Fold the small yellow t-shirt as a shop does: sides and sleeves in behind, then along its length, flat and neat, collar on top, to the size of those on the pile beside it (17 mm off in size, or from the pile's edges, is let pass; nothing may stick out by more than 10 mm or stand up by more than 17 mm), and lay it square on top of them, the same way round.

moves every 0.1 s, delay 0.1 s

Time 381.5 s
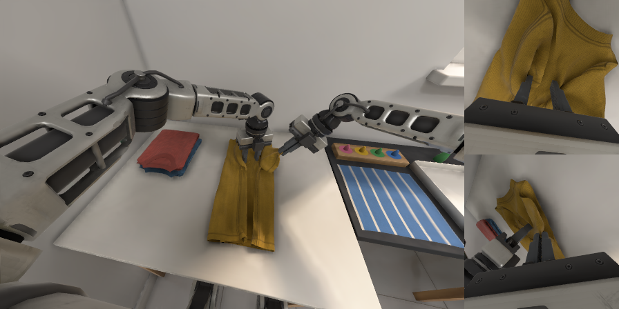C544 R542594349444582511576556466003e605536279 L517606352496600501596503526037e460531315

L502490502499510499500
L502489502500512499500
L503489502500514499500e502493500
L502491502500515499500
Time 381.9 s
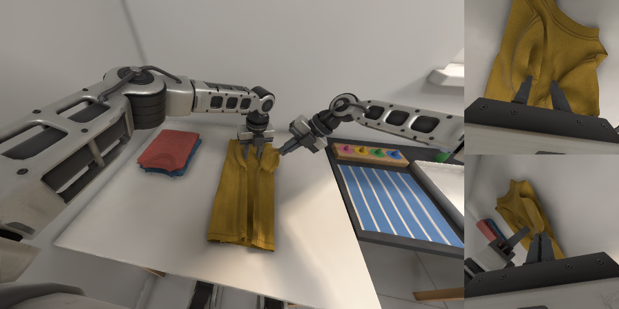C544 R542594349444582511576556466003e605536279 L518602352499600501599501511037e460529315

L502493502499516499500
L501495502499517499500
L501498501500519499500
L500499500500520500500
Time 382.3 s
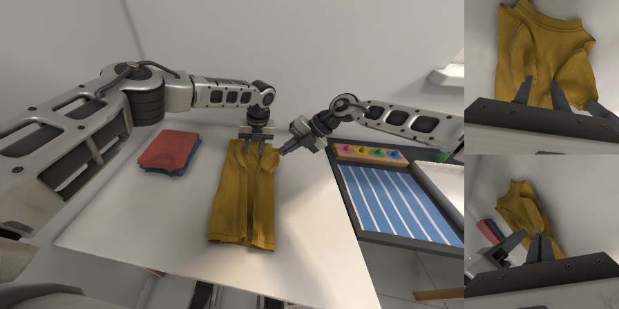C544 R542594349444582511576556466003e605536279 L519599353500600500599500486037e460529315

L500500501500521500500
L500500501500521500500
L500500501500521500500
L500499501500520500500e502499500
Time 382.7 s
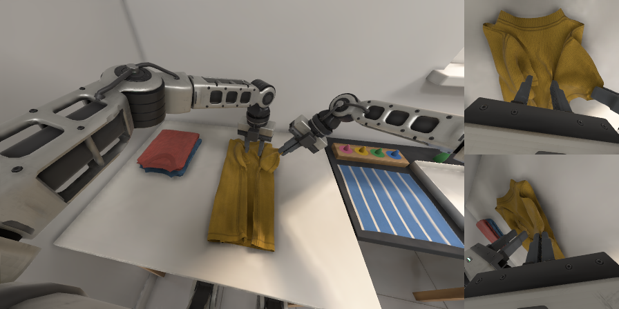C544 R542594349444582511576556466003e605536279 L519599354500600500590500457037e459530315

L500499501500520500500
L500499501501520500500
L500500501500520500500
L500500500500519500500
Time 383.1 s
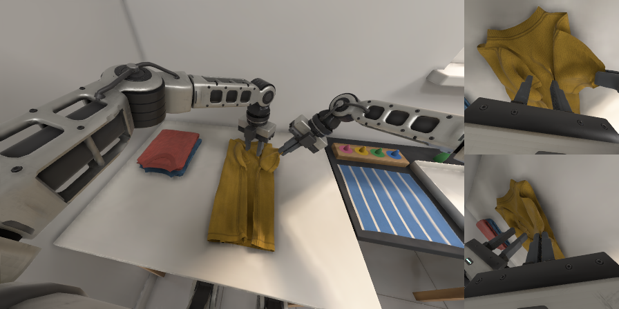C544 R542594349444582511576556466003e605536280 L519599354500600500573500432037e460530315

L500500500500518500500
L499500500500517500500
L499500501500516500500e501498500
L499500501500515500500
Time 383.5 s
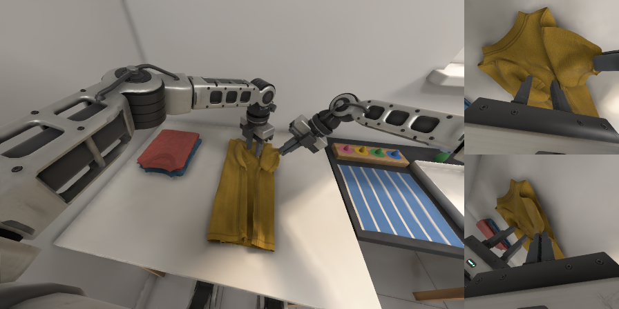C544 R542594349444582511576556466003e605536279 L519599354500600500552500415037e459530315

L500499501500514500500
L500500500500513500500
L500500500500512500500
L499500500500510500500
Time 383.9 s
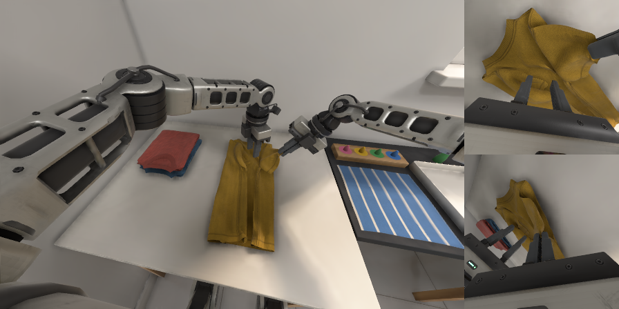C544 R542595349444582511576556466003e605536280 L519599354500600500534500406037e459531315

L499500500500506500500
hold
hold
hold
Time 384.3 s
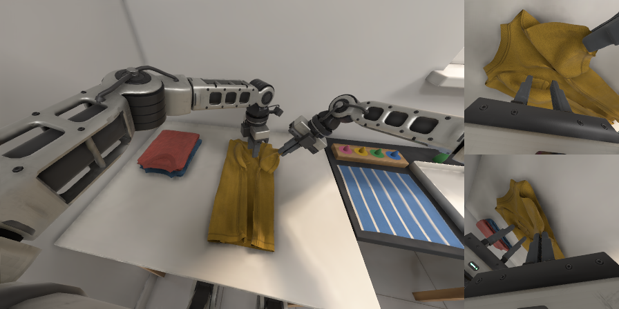C544 R542595349444582511576556466003e605536280 L519599354500600500526500404037e459531315

hold
L499502500500501500488
L497504500500502500500
L496506500500504500500
L496506500500505500500
L496507499500505500500
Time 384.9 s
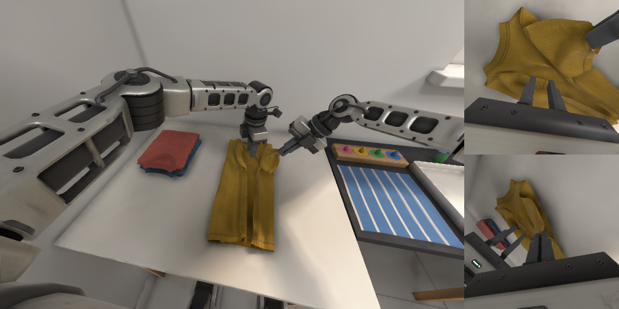C544 R542595349444582511576556466003e605536280 L517601354500600500522500403025e458532316

L496508499500505500500
L496509500500506500500
L496508501500506500500
L496508500500505500500
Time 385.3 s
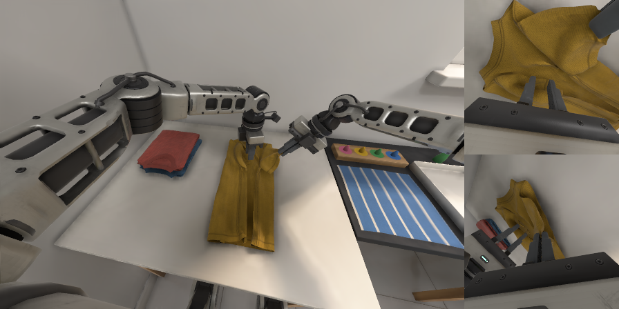C544 R542595349444582511576556466003e605536280 L516605354500600500514500401025e456534316

L496508499500504500500
L497508499500503500500
L498507500
L499506500
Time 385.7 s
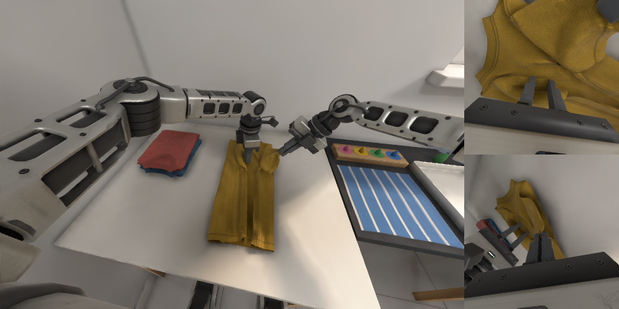C544 R542595349444582511576556466003e605536280 L514608354500600500509499400025e455536316

L499505500
L499503500
hold
hold
